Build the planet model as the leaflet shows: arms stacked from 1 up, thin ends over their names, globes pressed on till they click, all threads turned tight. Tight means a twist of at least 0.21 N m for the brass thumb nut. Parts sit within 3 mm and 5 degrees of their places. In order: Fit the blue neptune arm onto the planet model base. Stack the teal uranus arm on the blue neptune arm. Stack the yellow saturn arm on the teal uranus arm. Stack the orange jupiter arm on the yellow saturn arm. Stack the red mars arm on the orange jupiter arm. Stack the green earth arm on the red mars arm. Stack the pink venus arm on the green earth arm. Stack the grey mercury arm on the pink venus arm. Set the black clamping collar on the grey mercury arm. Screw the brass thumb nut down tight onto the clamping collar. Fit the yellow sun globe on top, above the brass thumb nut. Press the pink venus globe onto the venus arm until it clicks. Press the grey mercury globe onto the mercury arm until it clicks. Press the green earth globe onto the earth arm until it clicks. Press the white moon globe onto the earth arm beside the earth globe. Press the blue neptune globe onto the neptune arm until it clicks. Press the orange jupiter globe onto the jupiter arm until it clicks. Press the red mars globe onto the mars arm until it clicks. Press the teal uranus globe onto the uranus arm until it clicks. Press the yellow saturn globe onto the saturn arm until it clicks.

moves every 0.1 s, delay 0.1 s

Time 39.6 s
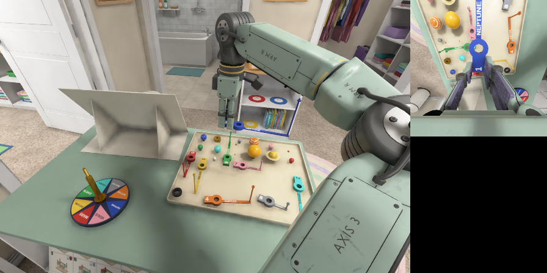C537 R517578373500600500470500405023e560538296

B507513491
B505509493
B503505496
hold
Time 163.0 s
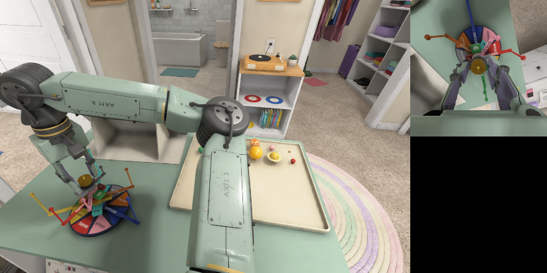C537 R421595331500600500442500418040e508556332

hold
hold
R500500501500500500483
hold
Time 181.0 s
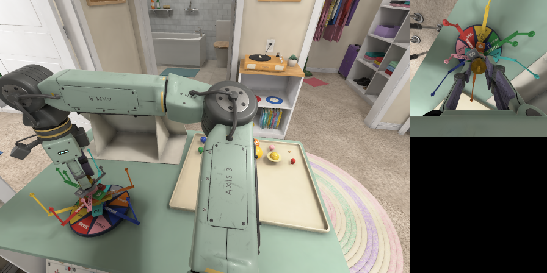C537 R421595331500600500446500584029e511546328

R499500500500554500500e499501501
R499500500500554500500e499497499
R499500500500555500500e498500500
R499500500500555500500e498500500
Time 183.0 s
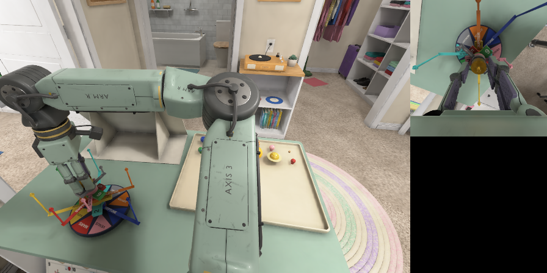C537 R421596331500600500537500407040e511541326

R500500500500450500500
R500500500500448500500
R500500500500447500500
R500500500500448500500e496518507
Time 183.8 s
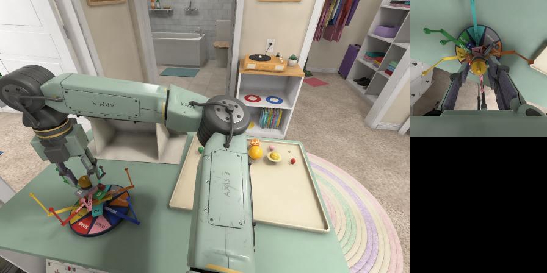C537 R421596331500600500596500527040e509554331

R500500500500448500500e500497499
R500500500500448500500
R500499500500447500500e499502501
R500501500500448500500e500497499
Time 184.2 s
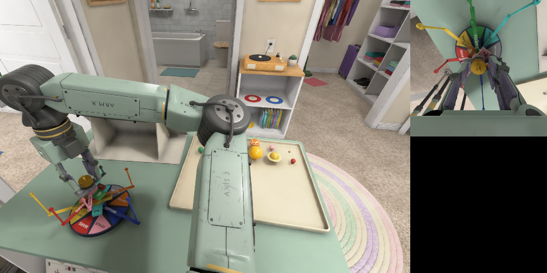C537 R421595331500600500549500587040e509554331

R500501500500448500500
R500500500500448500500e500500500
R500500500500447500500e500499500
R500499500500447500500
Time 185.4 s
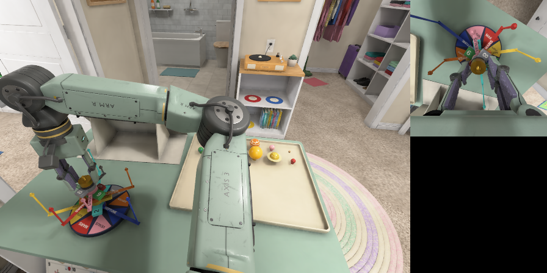C537 R421596331500600500406500466040e509555331

R500500500500447500500e500500500
R500500500500451500500e500496499
R500500500500469500500
hold
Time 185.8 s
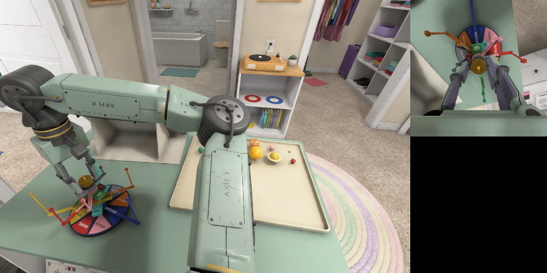C537 R421596331500600500448500415040e509554331

hold
R500500500500500500483
hold
hold
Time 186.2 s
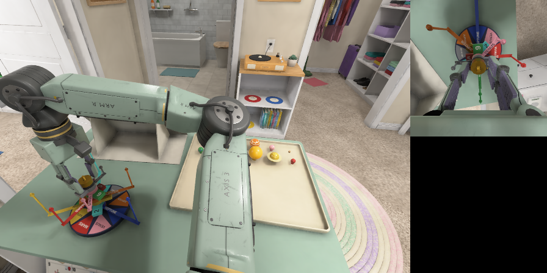C537 R421596331500600500457500410039e509555331

hold
hold
hold
hold
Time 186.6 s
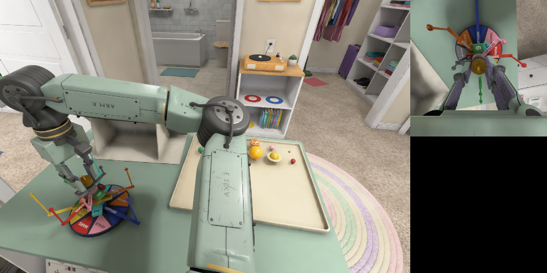C537 R421596331500600500456500410030e509555331

R500499499500500500490
hold
hold
hold
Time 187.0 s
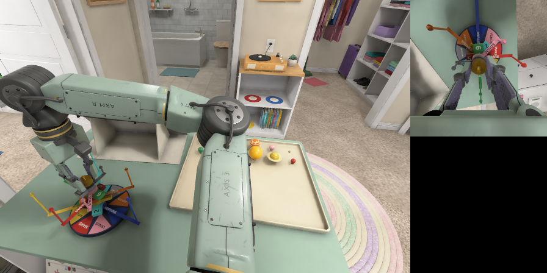C537 R421596331500600500456500410029e509555331

hold
R500499499500522500500
R500499499500543500500
R500499499500552500500
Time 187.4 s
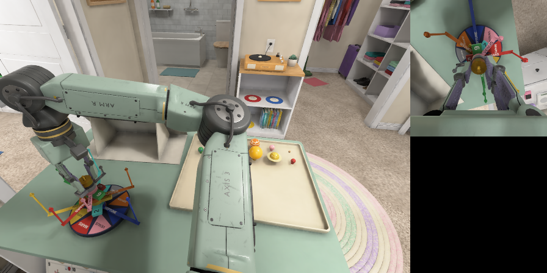C537 R421596331500600500438500422029e509554331

R500499499500552500500
R499499499500553500500
R499499499500554500500e501488495
R499499500500552500500e500495498
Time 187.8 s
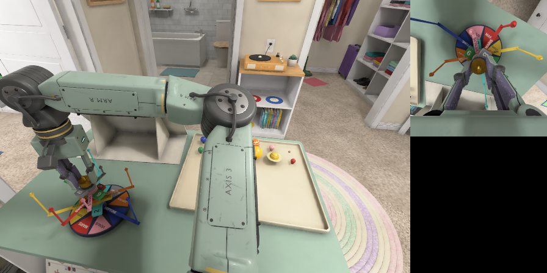C537 R421596331500600500402500479029e510547328

R499499500500553500500e500500500
R499499500500552500500e499502501
R499499500500553500500e499498499
R499499500500553500500e499500500
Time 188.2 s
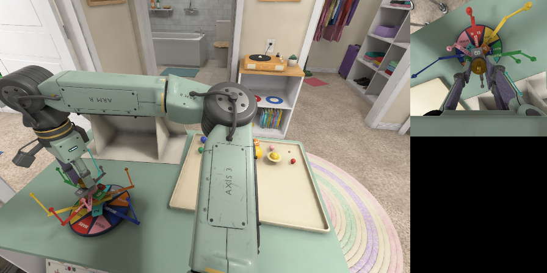C537 R421596331500600500421500561029e511546328

R499499500500553500500
R499499500500553500500e499501501
R499499500500553500500e499501501
R499499501500552500500e500500500
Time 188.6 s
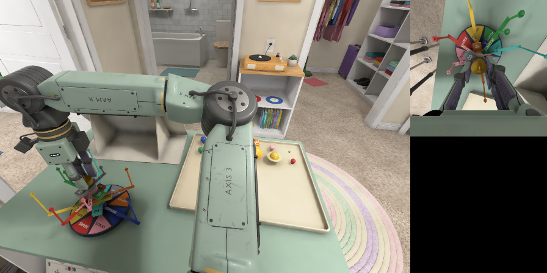C537 R421596331500600500488500599029e511546328

R499499501500553500500e500500500
R499499501500553500500e499503501
R499499501501550500500e500503501
R499499501501539500500
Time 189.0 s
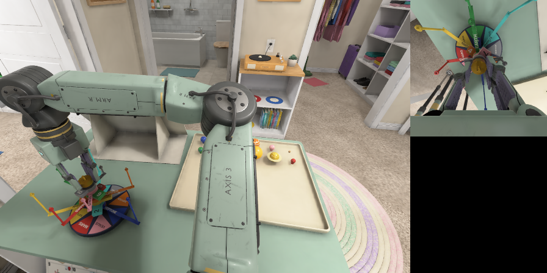C537 R421596331500600500553500585029e510546328

R500499501501526500500
R500499501500520500500
R500500500500499500500
hold
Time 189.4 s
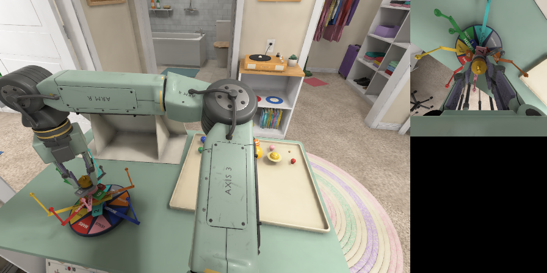C537 R421596331500600500584500554029e511545327

hold
hold
hold
R500500500500499500511
hold
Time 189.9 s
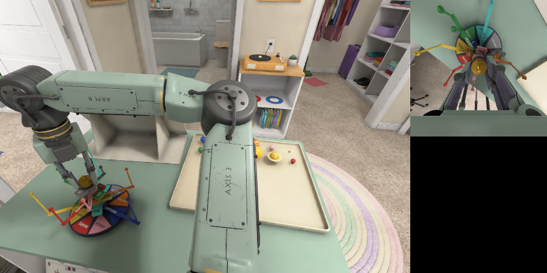C537 R421596331500600500580500560029e510545328

hold
hold
hold
hold
R500495500
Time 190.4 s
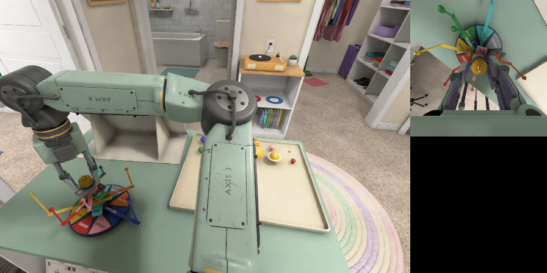C537 R421596331500600500580500560040e510545328

R500489500
R502480501
R506475503500499500526
R516477507500498500500
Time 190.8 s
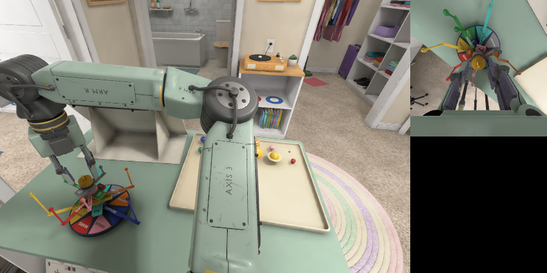C537 R421591331500600500580500560040e510543327

R527483511500495500500
R540490517500490500500
R548496521500486500500
R553502523500482500500
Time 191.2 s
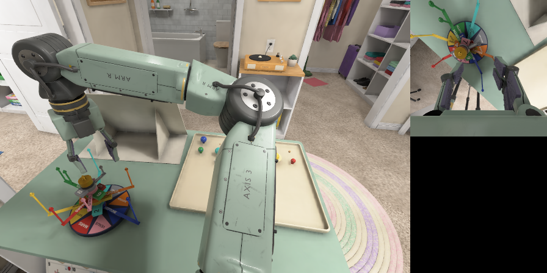C537 R435583337500600500573500569067e520542325

R555506523500480499500
R554509524500478499500
R552510523500477499500e539511484
R553511523500476499500e537504479
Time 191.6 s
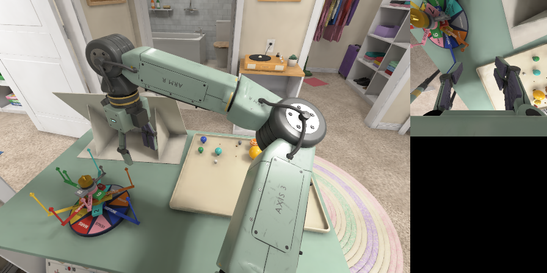C537 R458586347500600500548500588066e539551321

R553510523500475500500e534501477
R553510523500474500500e531504478
R553510523500473499500e528503478
R552511522500473499500e524506481
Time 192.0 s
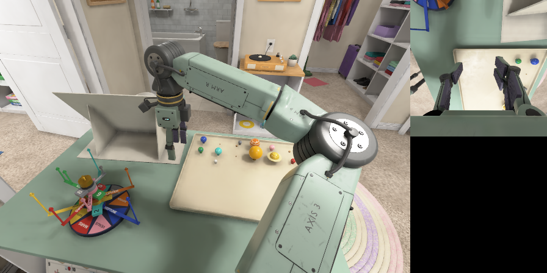C537 R482590357500600500512500599066e554553311

R552511523500474500500e521501480
R553511523500475500500e519503481
R554510523501475499500e516507485
R554511523501476499500e513503486
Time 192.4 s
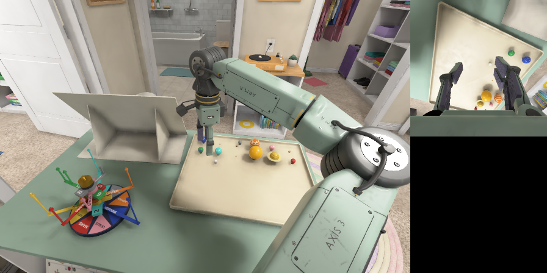C537 R504595367499600500474500597066e563554303

R553511523500477500500e510501488
R554511524501479500500
R552512523501481499500
R549513521500485499500
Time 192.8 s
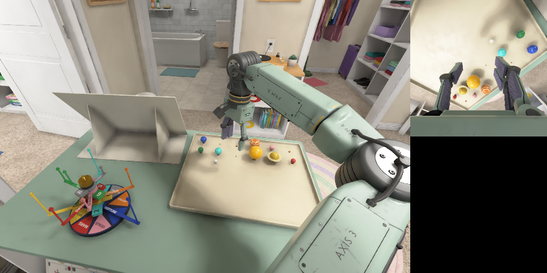C537 R525599376499600500448500585066e568557298

R544513519500489499500
R534512516501494499500
R526511512
R516509507
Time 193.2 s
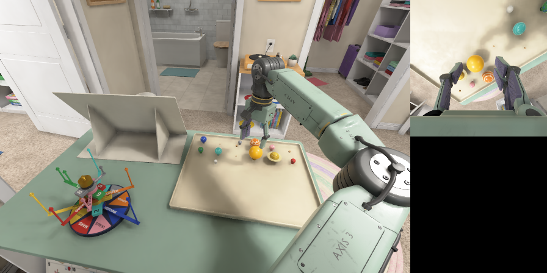C537 R545605384500600500434500575066e569561299

R508507504500500500500
R502503502
R500501501
hold
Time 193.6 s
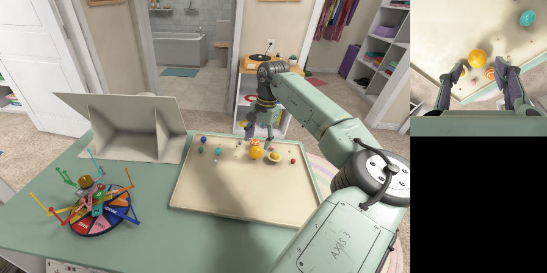C537 R549608386500600500434500575066e569563300

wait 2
R500504499
R500508499
R501515499
R501520498
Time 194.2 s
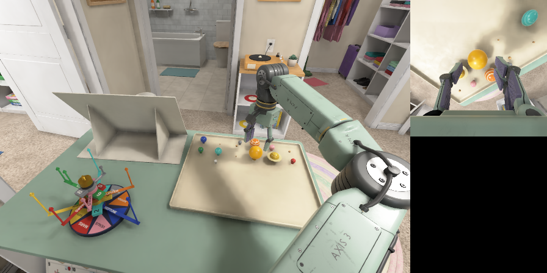C537 R549610386500600500434500575066e570564299

R501522498
R500521500
R499515500
R500509500
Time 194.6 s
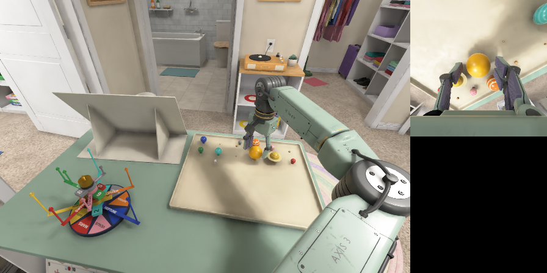C537 R549618385500600500434500575066e571568298

R500504500
hold
hold
R500499500500500500476
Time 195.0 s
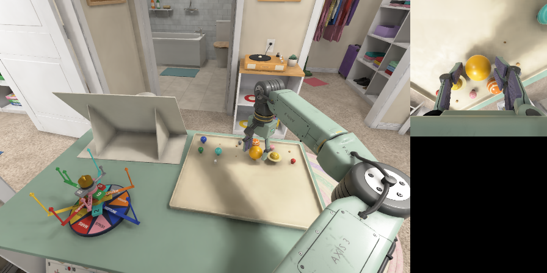C537 R549621385500600500434500575066e571569298

hold
hold
hold
hold
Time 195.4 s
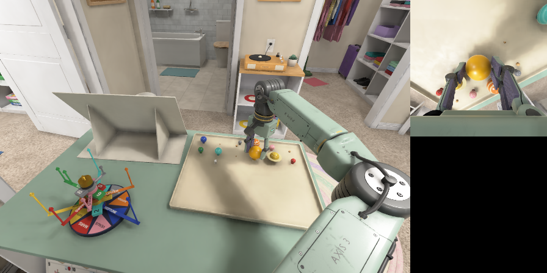C537 R549621385500600500434500575051e571569298

hold
hold
hold
R500501500500500500490
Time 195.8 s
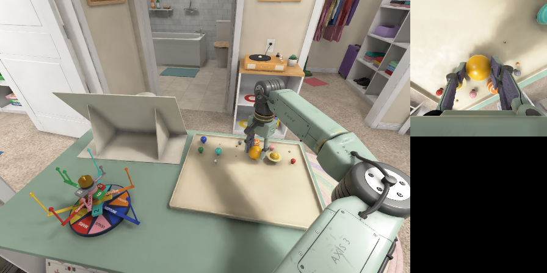C537 R549621385500600500434500575049e571569298

hold
hold
hold
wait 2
R500496500
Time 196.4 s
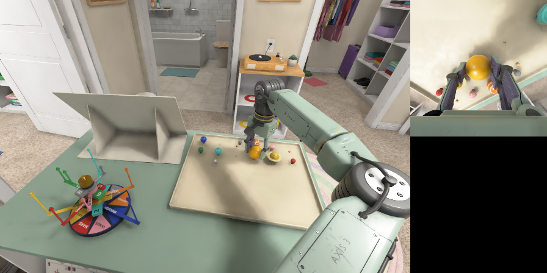C537 R549621385500600500434500575049e571569298

R500490500
R497483497
R492481493
R482480486
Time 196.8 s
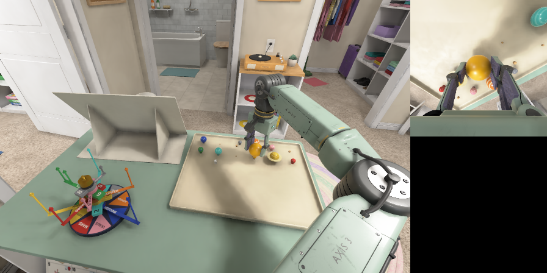C537 R548616384500600500434500575049e571567298

R472480479
R463480473
R457481469
R453483468499499500500
